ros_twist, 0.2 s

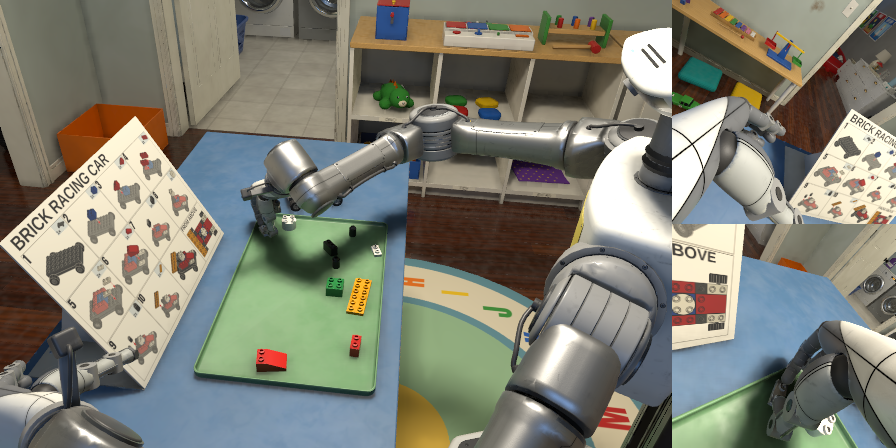R 731 15 775, 0 0 -100, 86 -51 1, 7, tips 17 34 122, 18 68 123, 7 47 75, -11 43 67. L 537 579 995, 47 -79 -40, -77 -59 26, 104, tips 9 10 133, 25 -112 135, 6 -113 135, -11 -113 131. Camera 88 778 1459, 43 -71 -56, -85 -53 2

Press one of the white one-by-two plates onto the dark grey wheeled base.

right_twist: {linear: {x: -0.008, y: 0.002, z: 0.015}, angular: {x: 0.00, y: 0.00, z: 0.00}}
right_gripper: {position: 0.000}
right_thumb: {thumb_x: 0.000, thumb_y: 0.000, thumb_z: 0.000}
right_index: {index_x: 0.000, index_y: 0.000, index_z: 0.000}
right_middle: {middle_x: 0.000, middle_y: 0.000, middle_z: -0.009}
right_ring: {ring_x: 0.000, ring_y: 0.003, ring_z: -0.009}
left_twist: {linear: {x: 0.000, y: 0.000, z: 0.000}, angular: {x: 0.00, y: 0.00, z: 0.00}}
left_gripper: {position: 0.104}
left_thumb: {thumb_x: 0.000, thumb_y: 0.000, thumb_z: 0.000}
left_index: {index_x: 0.000, index_y: 0.000, index_z: 0.000}
left_middle: {middle_x: 0.000, middle_y: 0.000, middle_z: 0.000}
left_ring: {ring_x: 0.000, ring_y: 0.000, ring_z: 0.000}
